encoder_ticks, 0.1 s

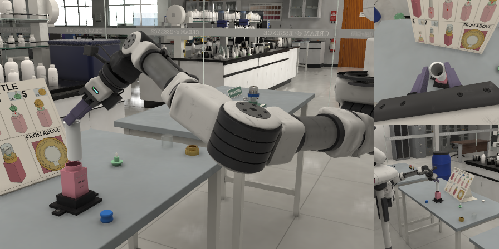R joints -56 95 72 105 -62 -78 127, 874 42 220, 73 5 -68, 6 -100 0, 37. Torso joints 595. Base. Camera 423 838 428, 22 -94 -25, -97 -23 0
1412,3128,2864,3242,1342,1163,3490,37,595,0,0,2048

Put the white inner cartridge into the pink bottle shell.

1409,3116,2876,3245,1358,1174,3489,27,595,0,0,2048
